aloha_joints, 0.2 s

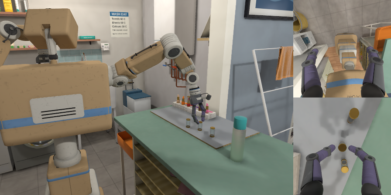R joints 43 134 -92 98 -55 15 -54, -87 -699 66, -24 -10 -97, -41 91 0, 35, tips 0 -26 146, 0 25 146. L joints 144 -12 -128 64 -74 67 -113, 404 70 284, 0 0 -100, 0 -100 0, 126, tips 0 75 146, 0 -74 147. Torso joints 480. Base. Camera -961 -63 501, 90 -34 -27, -36 -93 -2
[2.510, -0.210, -2.236, 1.110, -1.289, 1.166, -1.976, 1.00, 0.000, 0.075, 0.146, 0.000, -0.074, 0.147, 0.745, 2.343, -1.611, 1.702, -0.963, 0.258, -0.941, 0.27, 0.000, -0.026, 0.146, 0.000, 0.025, 0.146, 0.480, 0.000, 0.000, 0.000]

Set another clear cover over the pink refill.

[2.510, -0.209, -2.235, 1.111, -1.289, 1.164, -1.976, 1.00, 0.000, 0.075, 0.146, 0.000, -0.074, 0.147, 0.761, 2.328, -1.638, 1.704, -0.946, 0.236, -0.934, 0.20, 0.000, -0.021, 0.146, 0.000, 0.021, 0.146, 0.480, 0.000, 0.000, 0.000]
